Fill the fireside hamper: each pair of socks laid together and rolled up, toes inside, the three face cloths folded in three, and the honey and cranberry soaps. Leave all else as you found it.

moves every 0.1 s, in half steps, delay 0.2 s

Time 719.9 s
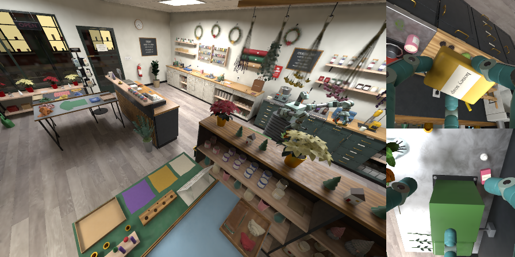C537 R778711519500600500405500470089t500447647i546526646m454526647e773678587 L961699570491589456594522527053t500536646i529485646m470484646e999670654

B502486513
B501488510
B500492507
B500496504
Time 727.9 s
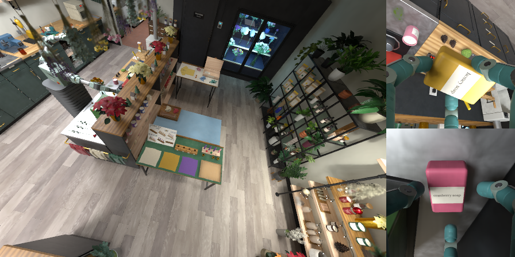C555 R284936626503598479590488458071t500456646i538522647m462522647e222846619 L112827782540589521421522557053t500536646i529485646m470484646e022798763

R496508498
R496510498
R496508498
R496508498
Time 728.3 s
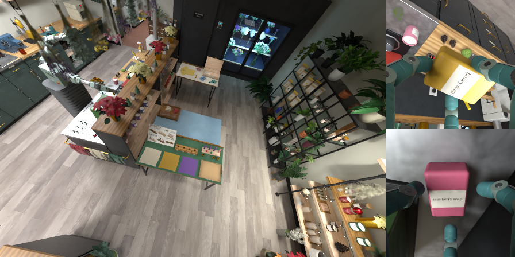C555 R284938625503598479589488457071t500456646i538522647m462522647e222847620 L112827782540589521421522557053t500536646i529485646m470484646e022798763

R496508498
R495510496
R495508496
hold
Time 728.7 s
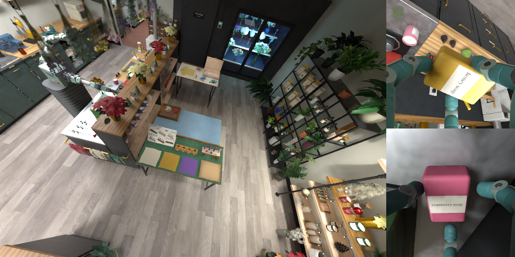C555 R284941625503598479589488457071t500456646i538522647m462522647e222849622 L112827782540589521421522557053t500536646i529485646m470484646e022798763

hold
R496496501
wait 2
R494498499i499499499m501499499
R494500499t500504500i494496499m506496499
Rt500503500i497498500m503498500
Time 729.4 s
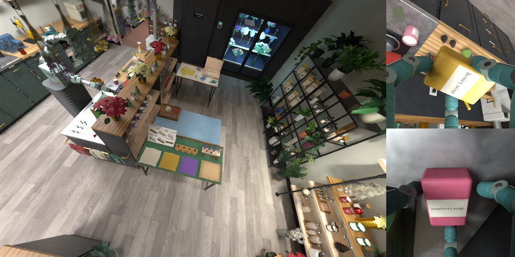C555 R284942625503598479589488457071t500456646i538522647m462522647e222849623 L112827782540589521421522557053t500536646i529485646m470484646e022798763

Rt500501500m502499500
R494496499t500506499i493496499m508495499
Rt500514497i483490495m517490495
Rt500516496i481489493m520489493
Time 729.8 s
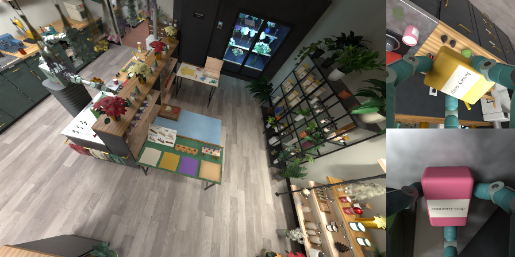C555 R284943625503598479589488457064t500459647i534520647m465520647e222850623 L112827782540589521421522557053t500536646i529485646m470484646e022798763

Rt500509498i489493497m511494497
Rt500508498i491494497m508495497
Rt500507499i492495498m507495498
Rt500512497i487492495m513492496
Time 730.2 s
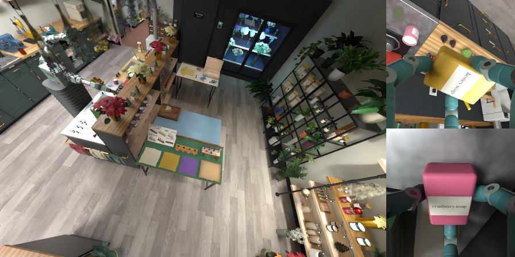C555 R284943625503598479589488457053t500463646i529517645m471517645e222850623 L112827782540589521421522557053t500536646i529485646m470484646e022798763

Ri485491495m514491495
Rt500513496
Ri485490495
Ri486490495
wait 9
R496482501
R495470503i486489494
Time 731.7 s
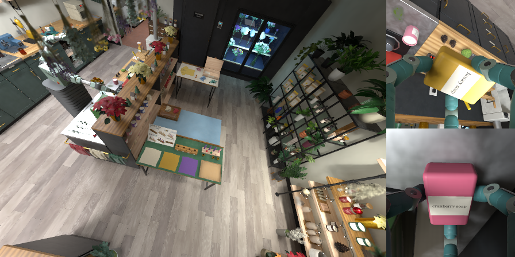C555 R284943625503598479589488457053t500464646i529517645m471517645e222850623 L112827782540589521421522557053t500536646i529485646m470484646e022798763

R495458503500500500500
R495456503
R495456503
R494456506
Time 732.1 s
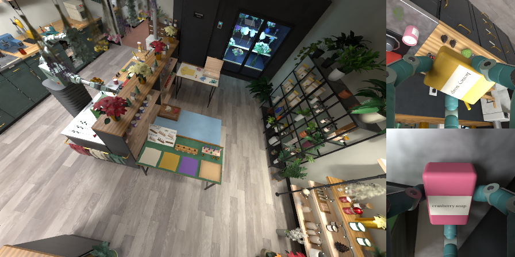C555 R284938625503598479590488457053t500464646i529517645m471517645e222848620 L112827782540589521421522557053t500536646i529485646m470484646e022798763

R495448510
R492438517
R490430521
R489426524
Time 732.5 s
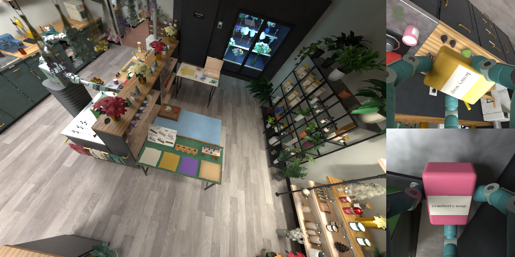C555 R284930627503598479590488457053t500463646i529517645m471517645e221845616 L112827782540589521421522557053t500536646i529485646m470484646e022798763

R491426523
R491426523
R491428523
R491428523i487489494
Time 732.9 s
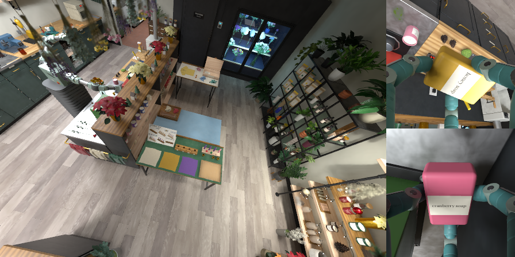C555 R283918631503598479590488457053t500463646i529517645m471517645e220843612 L112827782540589521421522557053t500536646i529485646m470484646e022798763

R486426526501502502500
R481424529
R478422531503504501500
R476424532504504499500
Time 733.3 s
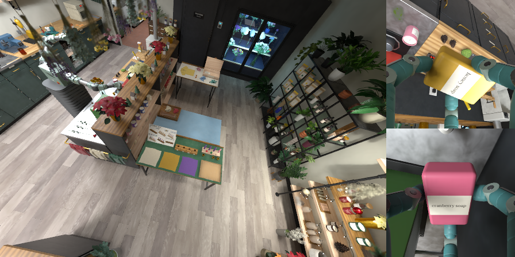C555 R281905636502598480589489456053t500463646i530516645m472517645e219841611 L112827782540589521421522557053t500536646i529485646m470484646e022798763

R476424532504506499500
R476424532
R479422533503504501500
R479424533503504501500
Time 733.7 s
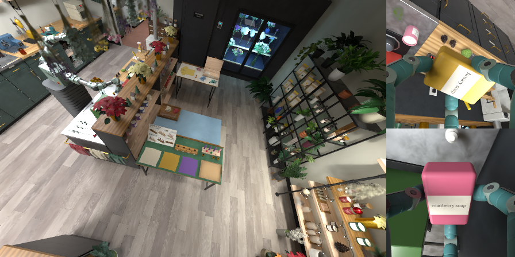C555 R278892642502598482588490454053t500463646i530516645m472517645e219840610 L112827782540589521421522557053t500536646i529485646m470484646e022798763

R477422534504504499500
R476424532504504499500
R478430529503504501500
R480436525503504501500t500514496m512491496
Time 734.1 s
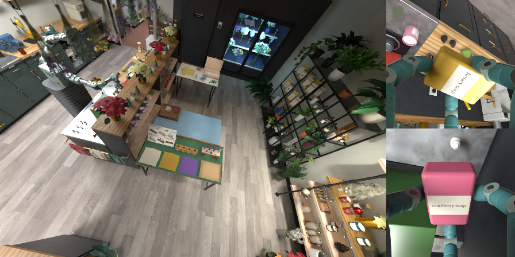C555 R274879649502599484587491451053t500463646i530516645m472517645e220837613 L112827782540589521421522557053t500536646i529485646m470484646e022798763

R479438523503504501500
R476432525504506499500
R471426526504508499500
R467422526504510499500
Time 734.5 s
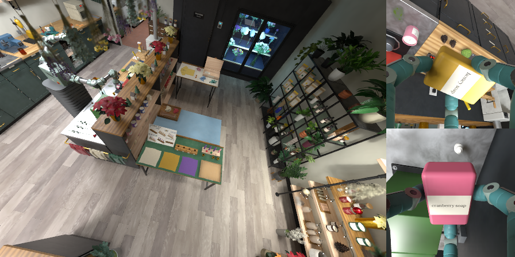C555 R271868654501599486586492449053t500463646i530516645m472516645e221833616 L112827782540589521421522557053t500536646i529485646m470484646e022798763

R467422526503510501500e493438519
R467422526503510501500e491436520
R467422526504510499500e489432519
R467424526506510501500e487436520
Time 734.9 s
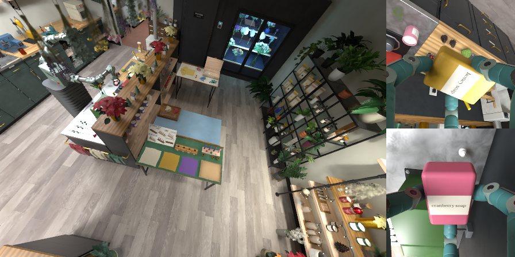C555 R266855659501599489582493444053t500463646i530516645m472516645e220824618 L112827782540589521421522557053t500536646i529485646m470484646e022798763

R467424526506510501500e483432521
R467424526506510501500e480430525
R472434523504508499500
R480458513
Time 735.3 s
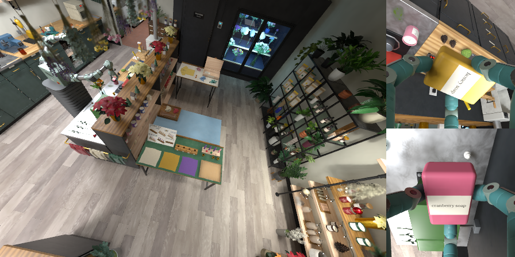C555 R261842665499600492579495438053t500463646i530516645m472516645e218812621 L112827782540589521421522557053t500536646i529485646m470484646e022798763

hold
hold
hold
hold
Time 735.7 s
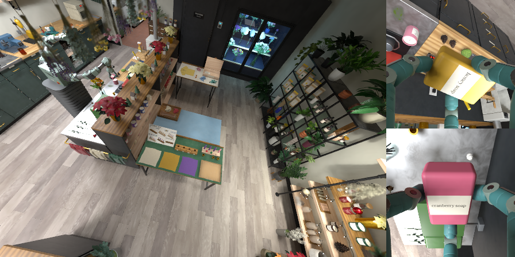C555 R258835668499600493577496436053t500463646i530516645m472516645e215804623 L112827782540589521421522557053t500536646i529485646m470484646e022798763

hold
R495496496
Ri486489495m511491496
hold
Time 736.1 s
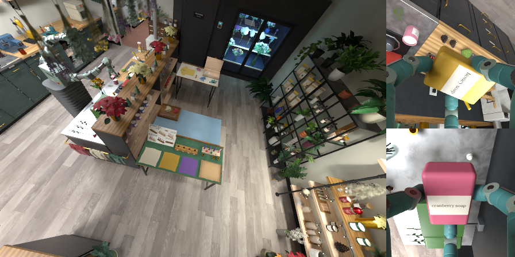C555 R259835667499600493577496436053t500463646i530516645m472516645e215804623 L112827782540589521421522557053t500536646i529485646m470484646e022798763

hold
hold
B499500499
B496500497
B490501493
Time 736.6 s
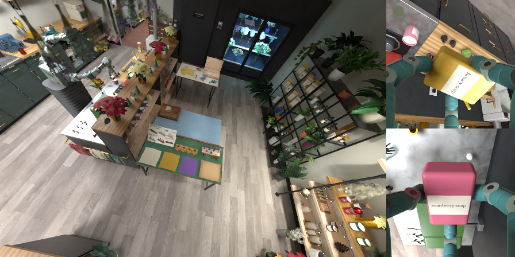C555 R259835667499600493577496436053t500463646i530516645m472516645e215805623 L112827782540589521421522557053t500536646i529485646m470484646e022798763

B482502489
B475503484
B469504480
B463505476
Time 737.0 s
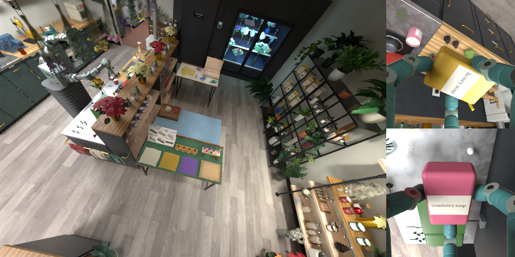C555 R257836660499600493575496435053t500463646i530516645m472516645e213805617 L113828778541589519423522559053t500536646i529485646m470484646e022797760

B456506473
B451507469
B447508466
Ri486489494m510491496 B442509463
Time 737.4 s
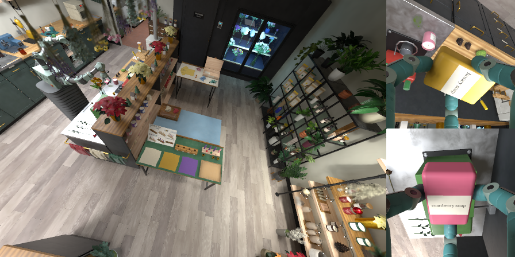C555 R248836632499600493571496429053t500463646i530516645m472516645e202805595 L113827760542589517427522565053t500536646i529485646m470484646e021797751

B437510460
B434511458
B431512456
B428512454
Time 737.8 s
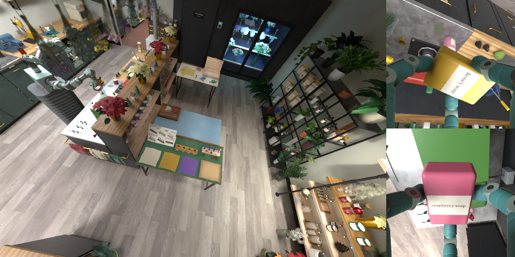C555 R232836594498600493563496422053t500463646i529516645m471516645e183805563 L112827735543589512434522572053t500536646i529485646m470484646e019798737

B425512452
B424512451
B424513451
B424513451
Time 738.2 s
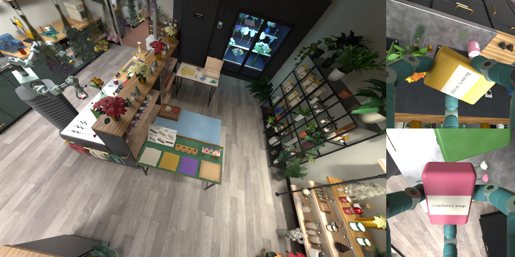C555 R206835549497600494552496415053t500463646i529516645m471516645e154805526 L105827705545589506444522580053t500536646i529485646m470484646e014798719

Rt501515495m510492497 B423513451
B424512452
B426512453
B428512454
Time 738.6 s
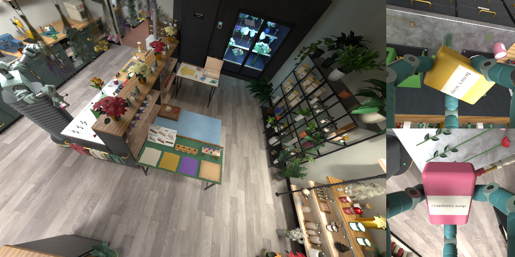C555 R173836506496600494539496408053t500463646i529516645m471516646e118804490 L095827674545589500456522587053t500536646i529485646m470484646e006798701

B430512455
B434511457
B438510460
L498498504 B442509463
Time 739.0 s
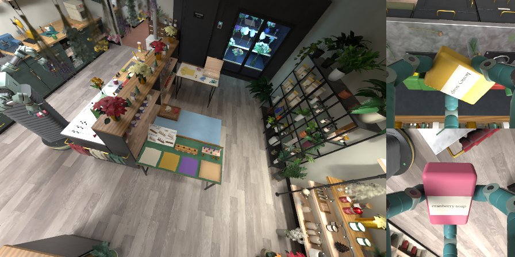C555 R136835470496600495527496404053t500463646i529516645m471516646e080805462 L081827647545589494468522592053t500536646i529485646m470484646e000798685

B446508466
B451507469
B457506473
B463505476
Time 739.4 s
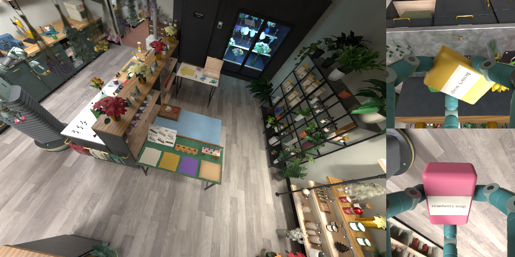C555 R104835445495600495517496401053t500463646i529516645m471516646e046805442 L067827628544589489478522595053t500536646i529485646m470484646e000798673

B469504480
B475503484
Ri486487494m510493496 B482503489
Lt499484495i490506497 B489502493
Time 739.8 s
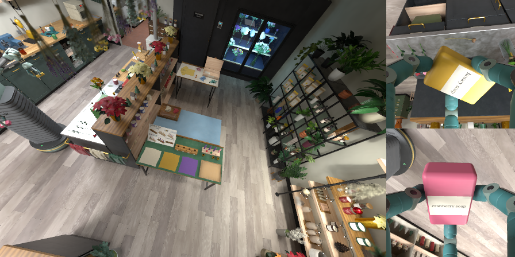C555 R082835431495600496510496401053t500463646i529516645m471516646e023805431 L058827615543589486484522596053t500536646i529485646m470484646e000798666

hold
hold
hold
hold
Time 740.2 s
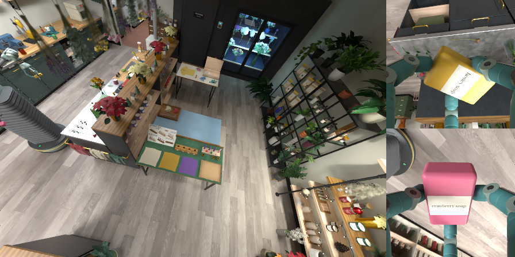C555 R076835428495600496509496400053t500463646i529516645m471516645e015805428 L055827613543589486486522596053t500536646i529485646m470484646e000798664

hold
hold
hold
hold
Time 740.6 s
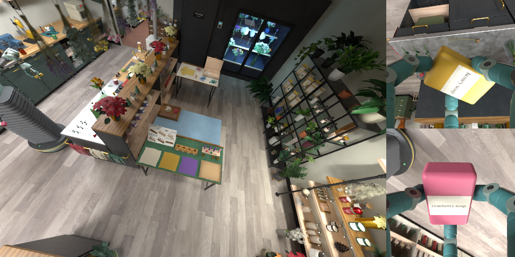C555 R077836428494600496509496400053t500463646i529516645m471516645e015805428 L056827613543589486486522596053t500536646i529485646m470484646e000798664

hold
hold
hold
hold
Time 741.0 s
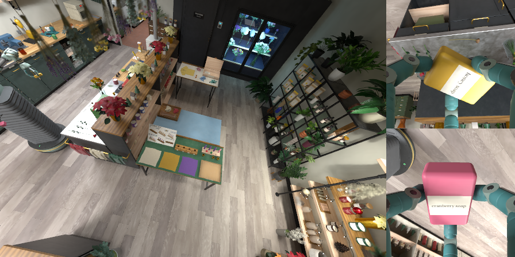C555 R076835428495600496509496400053t500463646i529516645m471516645e015805428 L055827613543589486486522596053t500536646i529485646m470484646e000798664

R496494531499514498500
R499492560501528497500
R504492583501538497500
R506492587501540497500
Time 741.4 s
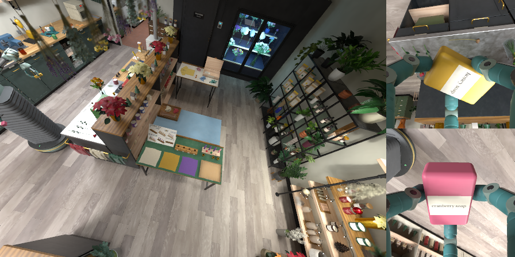C555 R077835431495600496504496400053t500463646i529516645m471516645e015805428 L056827613543589486486522596053t500536646i529485646m470484646e000798664

R507494588501540497500
R506492587501540497500e527496523
R505492585502542496500e526490526
R504490583502542496500t501515495m509493497e527488527
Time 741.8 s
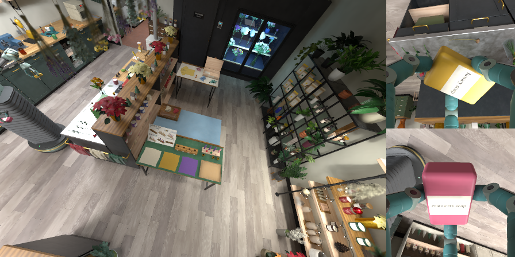C555 R079835446495600497479496402053t500463646i529516645m471516645e019805431 L056827613543589486486522596053t500536646i529485646m470484646e000798664

R505492585502542496500
R505492585501540497500
R506494587501540497500e536494536
R508494586501540497500e532490539
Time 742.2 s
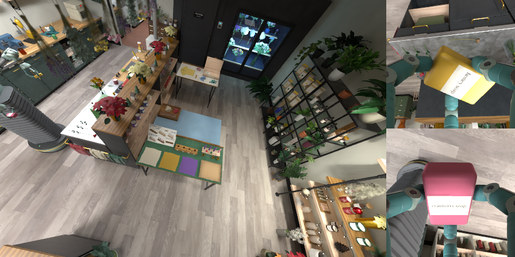C555 R081834462497600499455497411053t500463645i529516645m471516645e023804435 L055827613543589486486522596053t500536646i529485646m470484646e000797664

R506492587502540496500e532488541
R505492585502540496500e532492541
R505492585502542496500e537496545
R504492583501542497500e539500549
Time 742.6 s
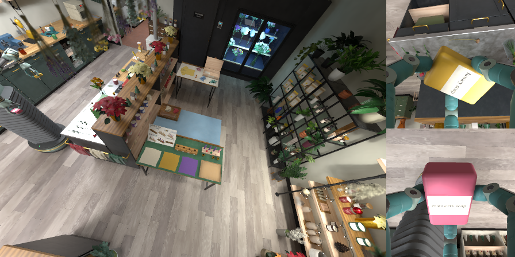C555 R083834477498600499434498425053t500463645i529516645m471516645e029802441 L056827613543589486486522596053t500536646i529485646m470484646e000797664

R494494575503540501500
R483496569505540504500
R474496562509540506500
R471496562509540506500
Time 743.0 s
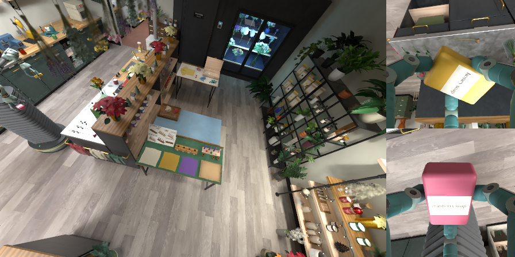C555 R084833492499600501417500444053t500463645i529516645m471516645e035802448 L056827613543589486486522596053t500536646i529485646m470484646e000798664

R470496560509540506500
R470496560507540507500e521506525
R471496562507540507500e522508526
R472496564507538507500e522510526
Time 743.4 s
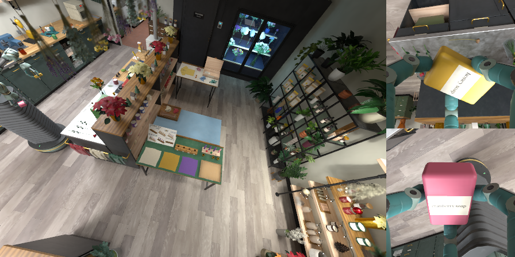C555 R079833503496600507406499466053t500463645i529516645m471516645e038804451 L055827613543589486486522596053t500536646i529485646m470484646e000798664

R472496564509538506500
R471496562509540506500
R470496560510540508500
R470498560508540509500
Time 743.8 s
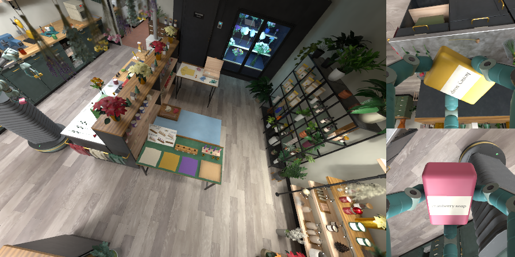C555 R075833514494599513401495489053t500463645i529516645m471516645e042806455 L056827613543589486486522596053t500536646i529485646m470484646e000797664

R470498560508540509500
R471498562507538507500
R466498558509538503500
R459498551513538501500
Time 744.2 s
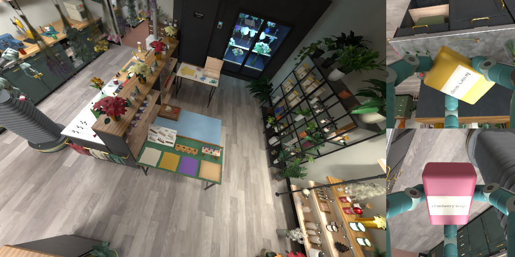C555 R070833526493598519401490514053t500463645i529516645m471516645e046810459 L056827613543589486486522596053t500536646i529485646m470484646e000797664

R454498547513538498500
R451498546514538500500
R451500546514536500500
R451500546514536500500
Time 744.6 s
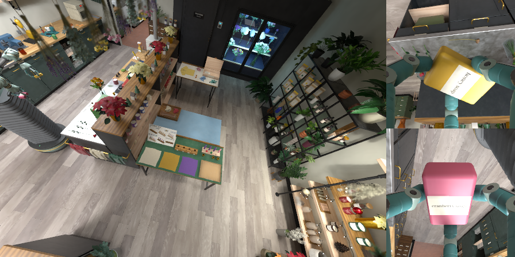C555 R064833535498596528407488536053t500463645i529516645m471516645e049816463 L056827613543589486486522596053t500536646i529485646m470484646e000797664

R454500547512536500500
R452500548512538500500
R452500548514538500500 Lt499484495i490507497m515514494
R452500548514536500500
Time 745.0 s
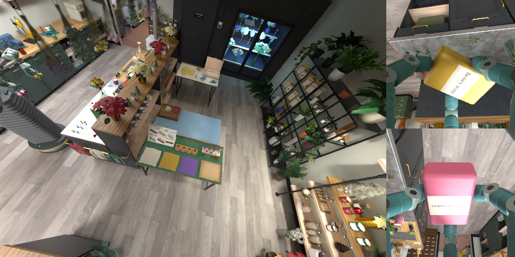C555 R056834544506593535418484555053t500463645i529516645m471516645e052821467 L055827613543589486486522596053t500536646i529485646m470484646e000797664

R452500548514536500500
R455498544512534500500
R466498529508524502500
Ri486486494m508493498
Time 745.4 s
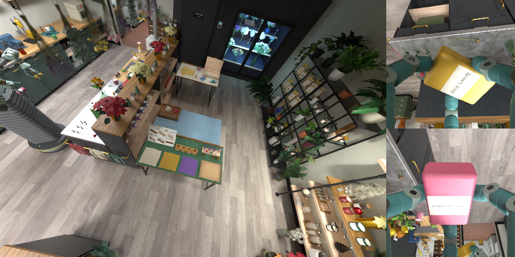C555 R048834553515590541432479571053t500463645i529516645m471516645e055823475 L055827613543589486486522596053t500536646i529485646m470484646e000797664

hold
R499498498
hold
hold
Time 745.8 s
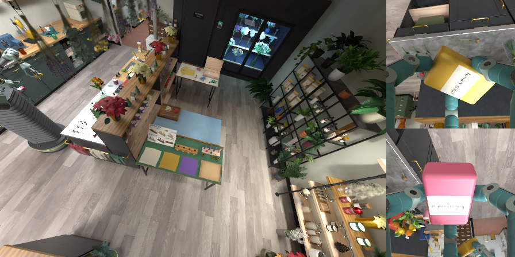C555 R045834556518589542438477575053t500463645i529516645m471516646e057823479 L055827613543589486486523596053t500536646i529485646m470484646e000797664

hold
hold
R497498499
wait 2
B500499500
R497496499 B502496498
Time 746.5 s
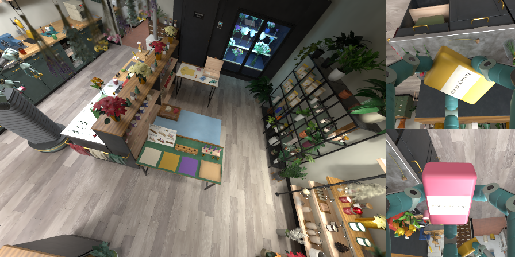C555 R046834556517589542438477575053t500463645i529516645m471516646e057823479 L055827613543589486486522596053t500536646i529485646m470484646e000797664

B504491496
B506485494
B508479492
B510474490
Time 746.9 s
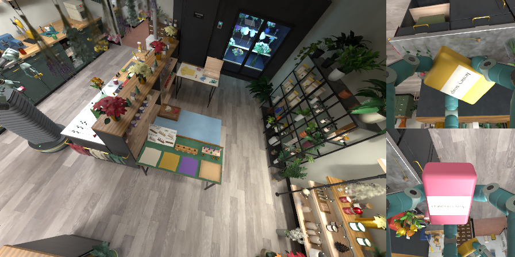C555 R047834554518589542439477575053t500463645i529516645m471516646e058823478 L057827612543589485486523596053t500536646i529485646m470484646e000797662

B512470488
B513465486
B515460484
B517456482
